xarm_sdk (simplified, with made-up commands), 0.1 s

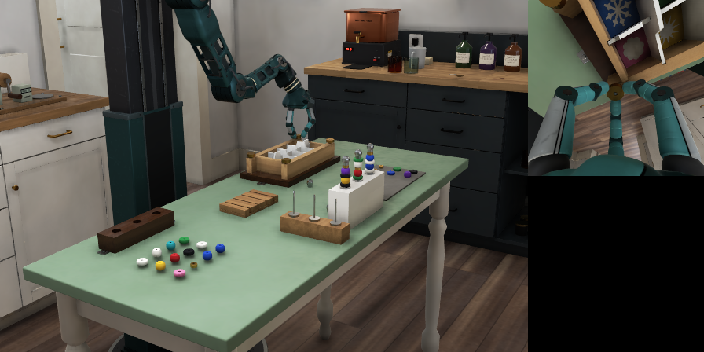R 123 475 83, 0 -1 -100, -83 -56 1, 25, tips 0 -21 151, 18 10 151, -17 10 151. Base. Camera 1353 -1413 644, -56 77 -30, 81 58 -2
arm.set_servo_cartesian([123.3, 475.2, 82.9, 179.7, -0.4, -56.0])
arm.set_gripper_position(141)
arm.move_thumb(0.0, -21.2, 151.2)
arm.move_index(17.8, 10.3, 151.2)
arm.move_middle(-17.3, 10.0, 151.2)
base.move(0.0, 0.0, 0.0)

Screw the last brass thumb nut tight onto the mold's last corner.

arm.set_servo_cartesian([124.3, 475.3, 81.9, 179.7, -0.4, -27.0])
arm.set_gripper_position(125)
arm.move_thumb(0.0, -18.2, 151.3)
arm.move_index(13.8, 8.3, 150.2)
arm.move_middle(-13.3, 8.0, 150.2)
